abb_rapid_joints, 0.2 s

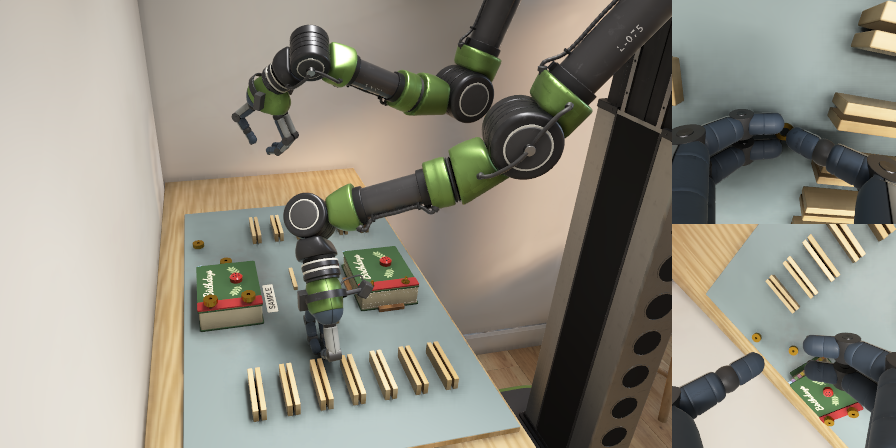R joints -8 14 100 143 76 40, 619 -238 1061, 14 -17 -98, -79 58 -21, 30, tips 0 -24 129, 12 23 131, -12 23 131. L joints -17 27 43 141 89 119, 569 146 832, 0 4 -100, -8 100 4, 2, tips 0 11 129, 12 -9 130, -12 -8 130. Torso joints 777. Base. Camera 726 867 1484, -21 -85 -48, -97 23 1
T_ROB_R: MoveAbsJ [-7.8,13.6,100.0,143.2,75.6,40.0], vmax, fine, tool0;
T_ROB_R: g_MoveTo 29.7;
T_ROB_R: Set_thumb [0.0,-23.9,129.4];
T_ROB_R: Set_index [11.5,22.7,130.6];
T_ROB_R: Set_middle [-11.5,23.1,130.9];
T_ROB_L: MoveAbsJ [-17.3,27.5,42.9,141.5,89.2,119.3], vmax, fine, tool0;
T_ROB_L: g_MoveTo 2.0;
T_ROB_L: Set_thumb [0.0,10.5,128.7];
T_ROB_L: Set_index [11.5,-8.8,130.1];
T_ROB_L: Set_middle [-11.5,-8.3,130.4];
Set_torso [777.0];
Set_base [0.0,0.0,0.0];

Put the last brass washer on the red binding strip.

T_ROB_R: MoveAbsJ [-7.8,13.5,100.1,143.2,75.6,40.0], vmax, fine, tool0;
T_ROB_R: Set_thumb [0.0,-24.0,129.3];
T_ROB_R: Set_index [11.5,22.8,130.5];
T_ROB_R: Set_middle [-11.5,23.2,130.9];
T_ROB_L: MoveAbsJ [-18.1,24.3,51.9,141.3,93.7,115.5], vmax, fine, tool0;
T_ROB_L: g_MoveTo 0.0;
T_ROB_L: Set_thumb [0.0,7.4,127.0];
T_ROB_L: Set_index [11.5,-6.5,128.4];
T_ROB_L: Set_middle [-11.5,-6.2,129.2];
Set_base [0.2,0.1,0.0];
